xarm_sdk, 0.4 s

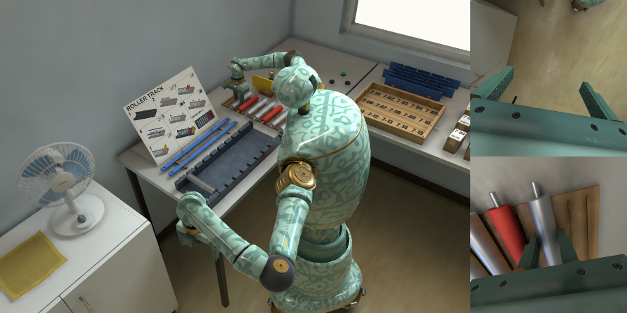R 493 -555 826, -1 -1 -100, 90 -43 0, 29. L 362 443 968, 1 -1 -100, -97 25 -1, 110. Base. Camera 32 1053 1998, 22 -69 -69, -97 -25 -5
right.set_servo_cartesian([492.6, -555.4, 826.3, -179.9, 0.7, 64.7])
right.set_gripper_position(225)
left.set_servo_cartesian([362.1, 443.0, 967.5, -179.4, -0.2, -104.5])
left.set_gripper_position(850)
base.move(0.0, 0.0, 0.0)

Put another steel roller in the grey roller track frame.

right.set_servo_cartesian([495.1, -538.5, 881.9, -179.9, 0.6, 62.3])
right.set_gripper_position(1)
left.set_servo_cartesian([362.1, 443.0, 967.5, -179.4, -0.2, -104.6])
base.move(0.0, -0.1, 0.0)
